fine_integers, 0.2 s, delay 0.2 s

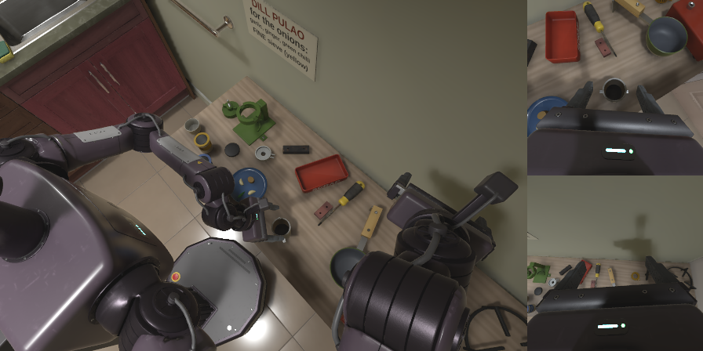R 487 -461 480, 71 -2 -71, -3 -100 0, 110. L 357 -203 121, 43 -41 -80, -69 -72 0, 80. Base. Camera 237 -373 952, 24 32 -92, 62 -78 -11
48671,-46102,48025,28917,-438,11940,11000,35727,-20343,12092,25792,-10415,8547,8000,0,0,0

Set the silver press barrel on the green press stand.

48696,-46092,48028,28918,-435,11937,11000,36255,-20870,11051,25786,-10395,8490,8000,2,5,-2
